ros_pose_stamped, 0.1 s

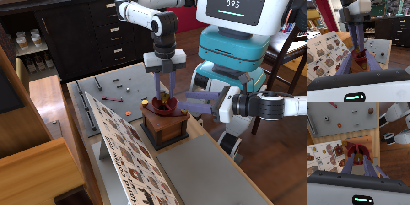R 467 -68 981, 0 1 -100, -75 66 0, 35. L 456 13 990, 13 -95 -29, -99 -14 0, 54. Base. Camera 933 272 1455, -57 -48 -66, -62 78 -3
right_pose: {position: {x: 0.4666, y: -0.0676, z: 0.9805}, orientation: {x: -0.412, y: 0.911, z: 0.003, w: 0.001}}
right_gripper: {position: 0.0349}
left_pose: {position: {x: 0.4564, y: 0.0128, z: 0.9902}, orientation: {x: 0.606, y: -0.529, z: 0.450, w: 0.388}}
left_gripper: {position: 0.0541}
base: {forward: 0.0000, left: 0.0000, turn_left: 0.000}

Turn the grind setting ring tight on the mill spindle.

right_pose: {position: {x: 0.4667, y: -0.0677, z: 0.9785}, orientation: {x: -0.210, y: 0.978, z: 0.005, w: -0.002}}
right_gripper: {position: 0.0006}
left_pose: {position: {x: 0.4565, y: 0.0128, z: 0.9902}, orientation: {x: 0.606, y: -0.529, z: 0.450, w: 0.388}}
